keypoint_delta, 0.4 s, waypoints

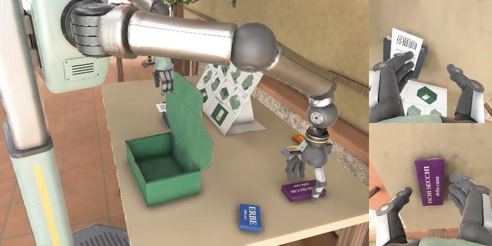R 371 592 738, 0 100 -1, -26 1 97, 79, tips 0 -49 145, 23 47 147, 0 48 147, -23 48 147. L -91 493 1265, -1 100 -1, -54 0 84, 70, tips 0 44 145, 23 -42 147, 0 -43 147, -23 -42 147. Base. Camera 631, 1 47 88, 100 -1 0

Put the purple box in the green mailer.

R499523501500500504501500495t500503499i500498499m500498499r500498499 L500500501497500502502500495t500500500i500500500m500500500r500500500 B500500500
